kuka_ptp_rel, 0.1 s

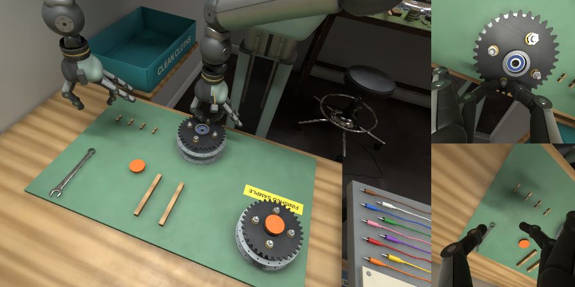R joints 115 64 -127 110 -74 6 3, 466 -390 145, -1 0 -100, -64 77 0, 58, tips 0 -39 145, 23 103 129, 0 37 146, -23 101 131. L joints 103 -9 -113 108 -63 4 -44, 342 -91 100, 0 1 -100, 35 -94 -1, 9, tips 0 15 144, 23 -96 135, 0 -11 145, -23 -91 139. Torso joints 761. Base. Camera 869 65 626, -64 -15 -76, -34 94 10

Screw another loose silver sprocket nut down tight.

R: PTP_REL {A1 -0.09, A2 -0.03, A3 -0.03, A4 -0.04, A5 0.09, A6 -0.05, A7 0.00}
R: GRIP(58.1)
L: PTP_REL {A1 1.47, A2 -0.55, A3 -1.43, A4 0.26, A5 2.33, A6 0.65, A7 -12.06}
L: GRIP(0.0)
